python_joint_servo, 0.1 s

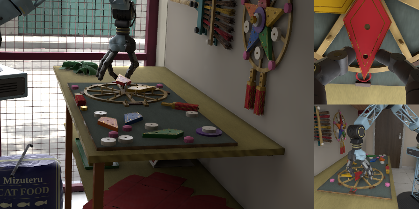R joints 13 47 36 91 -33 53 -117, 777 136 73, 0 0 -100, -88 47 0, 29, tips 0 -29 176, 30 94 177, 0 23 177, -30 94 176. Torso joints 467. Base. Camera -670 -1577 517, 68 69 -25, 72 -69 5
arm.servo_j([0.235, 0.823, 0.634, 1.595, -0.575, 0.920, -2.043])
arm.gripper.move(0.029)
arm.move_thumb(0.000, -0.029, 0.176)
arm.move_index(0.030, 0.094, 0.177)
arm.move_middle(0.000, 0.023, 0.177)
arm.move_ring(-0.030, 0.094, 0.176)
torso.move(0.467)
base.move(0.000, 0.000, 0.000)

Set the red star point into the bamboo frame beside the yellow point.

arm.servo_j([0.218, 0.838, 0.625, 1.570, -0.576, 0.958, -2.043])
arm.gripper.move(0.014)
arm.move_thumb(0.000, -0.020, 0.174)
arm.move_index(0.030, 0.095, 0.177)
arm.move_middle(0.000, 0.010, 0.173)
arm.move_ring(-0.030, 0.094, 0.177)
